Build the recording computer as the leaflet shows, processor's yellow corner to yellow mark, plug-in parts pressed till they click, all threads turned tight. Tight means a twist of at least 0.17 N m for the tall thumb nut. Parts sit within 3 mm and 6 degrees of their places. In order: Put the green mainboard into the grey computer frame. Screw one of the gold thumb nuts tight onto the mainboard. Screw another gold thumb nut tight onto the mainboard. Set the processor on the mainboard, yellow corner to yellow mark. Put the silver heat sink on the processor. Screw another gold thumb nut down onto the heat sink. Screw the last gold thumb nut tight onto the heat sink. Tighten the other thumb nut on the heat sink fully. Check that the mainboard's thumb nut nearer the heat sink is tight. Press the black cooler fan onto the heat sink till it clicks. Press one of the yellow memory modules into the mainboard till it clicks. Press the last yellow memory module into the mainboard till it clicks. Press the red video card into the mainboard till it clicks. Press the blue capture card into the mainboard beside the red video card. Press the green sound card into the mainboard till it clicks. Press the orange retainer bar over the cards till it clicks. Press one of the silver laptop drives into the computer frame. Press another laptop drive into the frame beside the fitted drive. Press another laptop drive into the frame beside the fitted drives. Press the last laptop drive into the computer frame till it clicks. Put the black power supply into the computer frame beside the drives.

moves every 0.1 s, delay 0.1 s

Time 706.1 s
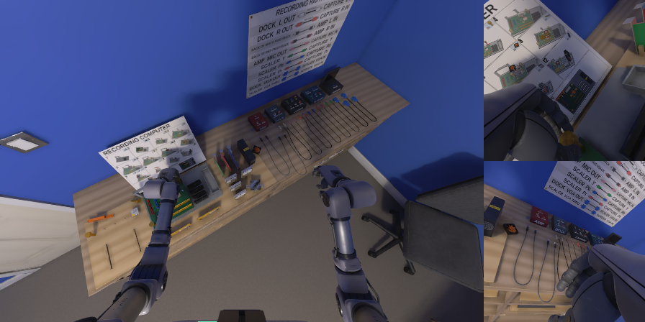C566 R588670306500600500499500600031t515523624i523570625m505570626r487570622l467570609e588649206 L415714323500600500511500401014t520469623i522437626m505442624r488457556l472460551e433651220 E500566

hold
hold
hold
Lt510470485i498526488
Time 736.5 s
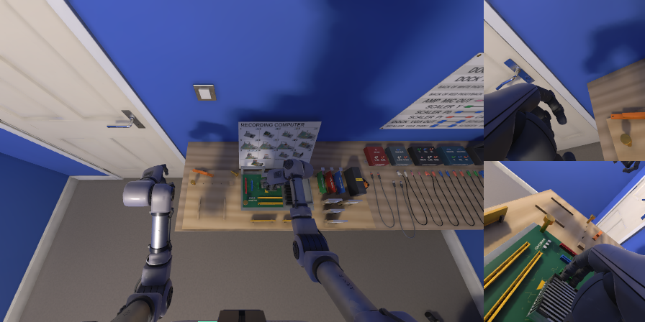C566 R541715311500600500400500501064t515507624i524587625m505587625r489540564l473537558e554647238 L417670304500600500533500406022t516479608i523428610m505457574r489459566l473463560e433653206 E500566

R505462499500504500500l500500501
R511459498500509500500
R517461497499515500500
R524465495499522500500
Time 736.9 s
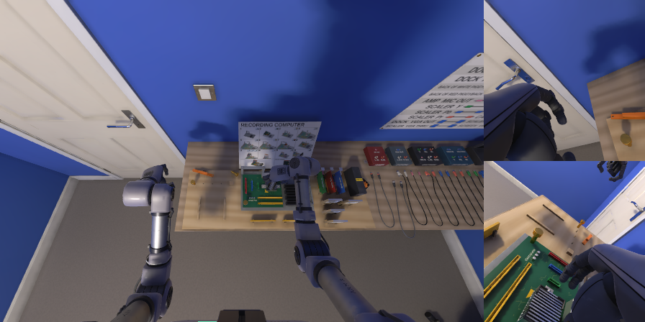C566 R543700311500600501400500508062t515508624i524585625m505585625r489540566l473538559e556649233 L417670304500600500533500406022t516479608i523428610m505457574r489459566l473463560e433653206 E500566

R530468494500527500500
R534470493500530501500
R537471493500532501500
R538472493500534501500
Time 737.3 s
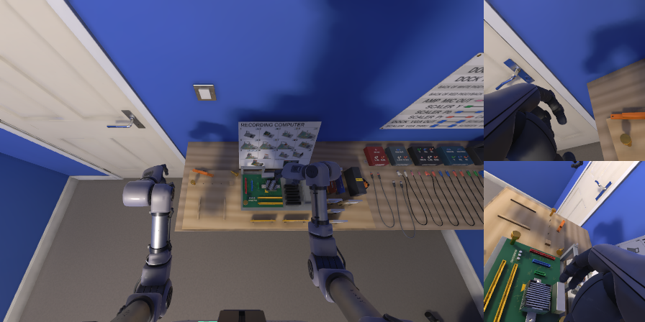C566 R554686308501600500409500542062t515508624i524585625m505585625r489540566l473538559e568651222 L417670304501600500533500406022t516479608i523428610m505457574r489459566l473463560e433653206 E500566

R537473493500534500500
R537472493500534500500
R536472493500532500500
R534477494500530500500
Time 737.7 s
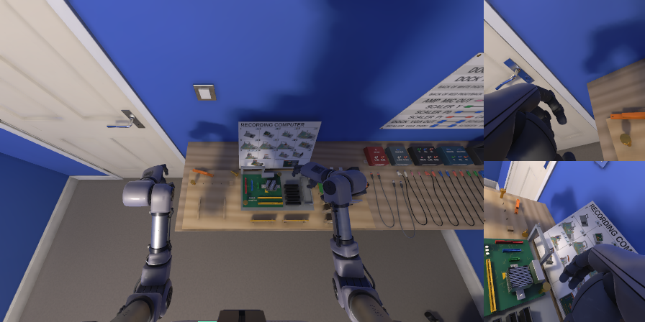C566 R570674305500600500440500580062t515508624i524585625m505585625r489540566l473538559e584648210 L417670304501600500533500406022t516479608i523428610m505457574r489459566l473463560e433653206 E500566

R528485495500526500500
R518496497500517500500
R509506498500508500500
R503509499
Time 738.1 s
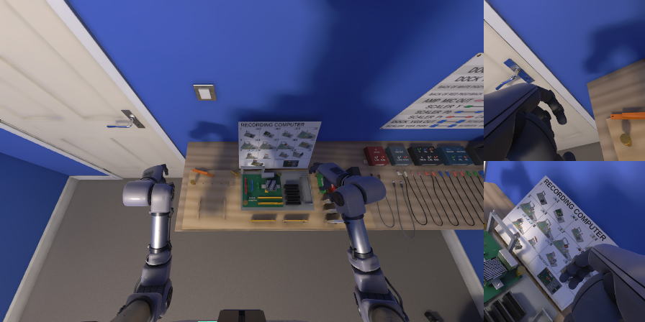C566 R582668303500600500472500596062t515508624i524585625m505585625r489540566l473538559e594644203 L417670304501600500533500406022t516479608i523428610m505457574r489459566l473463560e433653206 E500566

hold
hold
hold
hold
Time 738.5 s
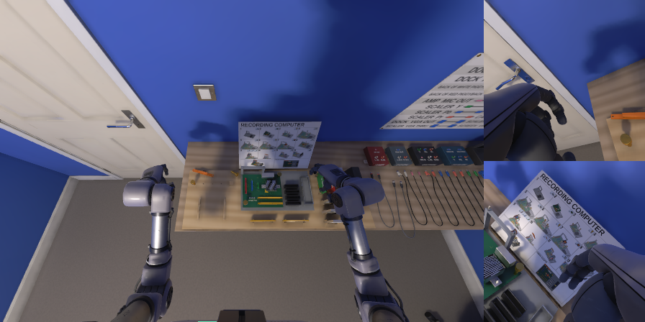C566 R582670303500600500474500597062t515508624i524585625m505585625r489540566l473538559e593644202 L417670304500600500533500406022t516479608i523428610m505457574r489459566l473463560e433653206 E500566

Lt499503505i500495507
Lt499513513i501484514
Lt499525515i502474514
Lt500528508i502478507
Li502485500
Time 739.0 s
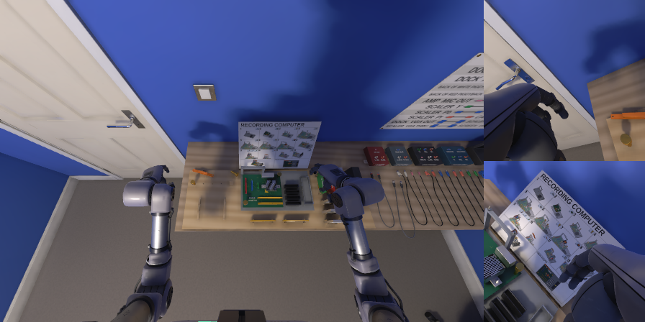C566 R582670303500600500474500597062t515508624i524585625m505585625r489540566l473538559e593644202 L417670304500600500533500406053t514498624i525404626m505457574r489459566l473463560e433653206 E500566

hold
hold
hold
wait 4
L501503501500506500500t500491501i499506501
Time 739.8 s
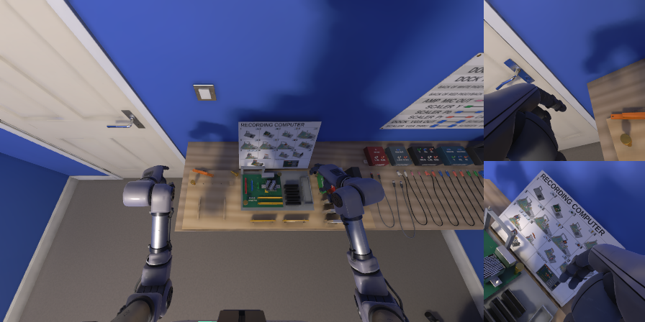C566 R582670303500600500474500597062t515508624i524585625m505585625r489540566l473538559e593644202 L417670304500600500533500406071t515512623i526395624m505457574r489459566l473463560e433653206 E500566

L503506503500513500500t500487501i499510501
L505510505500522500500t500486501i499511501
L507513507500528500500t500488500i499510500
L508515508500532500500t500489500i499510500
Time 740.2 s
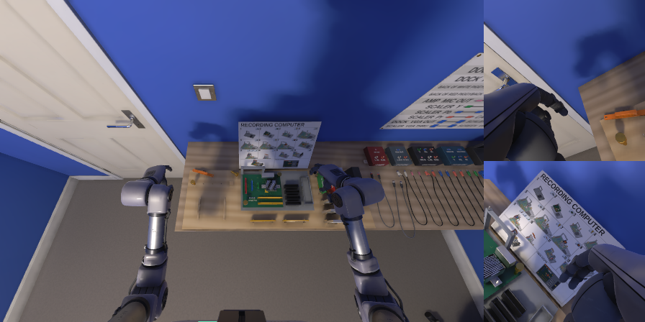C566 R583670303500600500474500597062t515508624i524585625m505585625r489540566l473538559e593644202 L419672305500600500516500401054t515499624i525405626m505457574r489459566l473463560e428652205 E500566

L508516509500534499500t500489500i499510500
L508516509501535499500t500489500i499510500
L508516508501534499500t500489500i499511500
L508516508500534499500t500493500i499511500
